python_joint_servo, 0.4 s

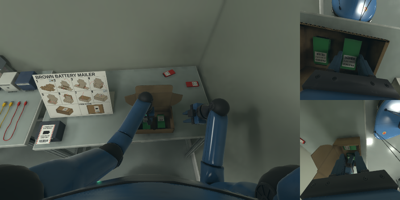R joints 10 -4 122 24 -105 -94, 438 -192 197, 25 36 -90, -96 0 -26, 31. L joints -24 19 70 2 -94 27, 485 23 51, -9 0 -100, -4 100 1, 47. Torso joints 824. Base. Head 0 57. Camera 100 0 896, 54 0 -84, 0 -100 0
right.servo_j([0.181, -0.074, 2.128, 0.422, -1.836, -1.645])
right.gripper.move(0.031)
left.servo_j([-0.424, 0.325, 1.227, 0.037, -1.640, 0.464])
left.gripper.move(0.047)
torso.move(0.824)
base.move(0.000, 0.000, 0.000)
head.move(0.002, 1.000)

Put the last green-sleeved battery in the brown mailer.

right.servo_j([0.182, -0.073, 2.127, 0.423, -1.836, -1.645])
left.servo_j([-0.418, 0.354, 1.107, 0.050, -1.569, 0.454])
left.gripper.move(0.064)
head.move(0.003, 1.000)
